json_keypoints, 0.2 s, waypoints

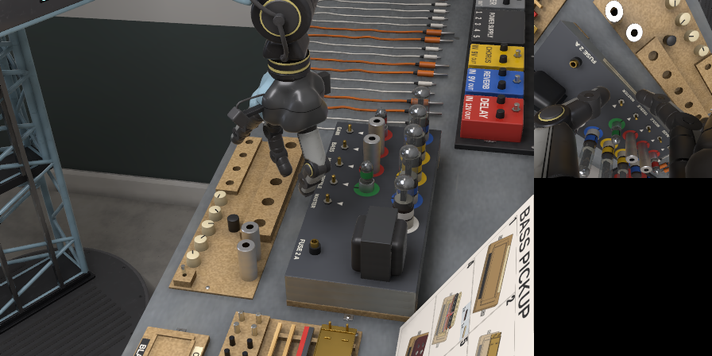R 766 184 134, 0 0 -100, -98 19 0, 35, tips 0 -30 176, 30 124 158, 0 28 178, -30 122 159. Camera 1507 -495 867, -62 52 -59, 68 73 -7
{"arm": {"points": [766.1, 184.0, 254.1, 793.3, 178.9, 134.2, 739.3, 189.6, 134.1], "thumb": [0.0, -30.3, 175.7], "index": [30.3, 123.8, 157.7], "middle": [0.0, 28.1, 178.0], "ring": [-30.3, 122.0, 159.4]}}

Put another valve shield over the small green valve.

{"arm": {"points": [765.8, 131.0, 248.9, 793.5, 127.3, 129.0, 738.6, 135.3, 128.9], "thumb": [0.0, -30.8, 175.9], "index": [30.3, 124.7, 156.7], "middle": [0.0, 28.3, 178.3], "ring": [-30.3, 125.6, 155.9]}}
